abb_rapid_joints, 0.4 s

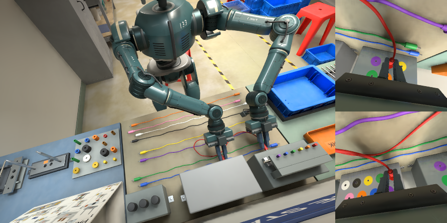R joints 91 -6 -121 65 -125 55 -85, 622 61 854, 69 0 -73, 1 100 0, 13. L joints 94 44 -122 93 -142 41 -96, 623 252 854, 71 0 -71, 0 100 0, 13. Torso joints 369. Base. Camera 781 -130 1538, -57 3 -82, 25 96 -14
T_ROB_R: MoveAbsJ [90.8,-6.1,-120.6,64.8,-125.4,55.4,-85.3], vmax, fine, tool0;
T_ROB_R: g_MoveTo 12.5;
T_ROB_L: MoveAbsJ [93.8,43.7,-122.2,92.7,-142.3,40.6,-95.7], vmax, fine, tool0;
T_ROB_L: g_MoveTo 12.5;
Set_torso [368.6];
Set_base [0.0,0.0,0.0];

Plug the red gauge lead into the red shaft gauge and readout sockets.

T_ROB_R: MoveAbsJ [90.0,-6.8,-120.4,61.3,-124.3,54.1,-87.9], vmax, fine, tool0;
T_ROB_R: g_MoveTo 0.0;
T_ROB_L: MoveAbsJ [93.7,42.2,-122.1,89.9,-140.6,39.3,-97.0], vmax, fine, tool0;
T_ROB_L: g_MoveTo 0.3;
